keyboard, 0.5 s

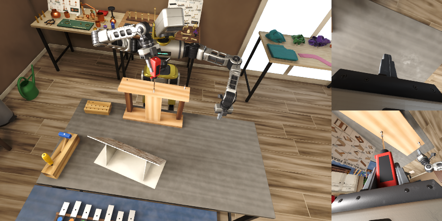R -9 660 824, 33 87 -37, 74 1 68, 42. L 449 1010 769, 0 100 0, 100 0 -2, 0. Base. Camera 1921, 6 78 62, 100 -8 0

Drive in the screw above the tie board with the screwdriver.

R> f8 x10
